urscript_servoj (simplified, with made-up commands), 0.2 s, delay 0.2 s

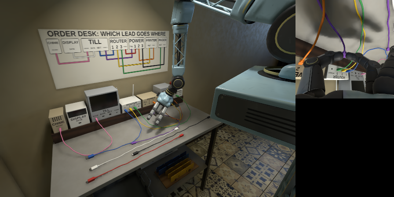R joints 16 60 -3 119 -56 -31 -82, 653 -78 884, 40 29 -87, -54 84 3, 5, tips 0 -16 159, 30 127 155, 0 12 161, -30 126 156. Torso joints 734. Base. Camera 67 530 1366, 68 -62 -40, -68 -73 -2
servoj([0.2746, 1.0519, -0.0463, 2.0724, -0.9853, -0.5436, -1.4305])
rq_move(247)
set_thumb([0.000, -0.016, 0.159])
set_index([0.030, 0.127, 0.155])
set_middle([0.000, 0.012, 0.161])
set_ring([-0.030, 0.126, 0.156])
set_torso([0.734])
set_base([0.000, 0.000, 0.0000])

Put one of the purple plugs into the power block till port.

servoj([0.1745, 1.0198, -0.0851, 2.1188, -0.6431, -0.5554, -1.3987])
rq_move(255)
set_thumb([0.000, 0.003, 0.146])
set_index([0.030, 0.127, 0.156])
set_middle([0.000, -0.017, 0.140])
set_ring([-0.030, 0.126, 0.155])
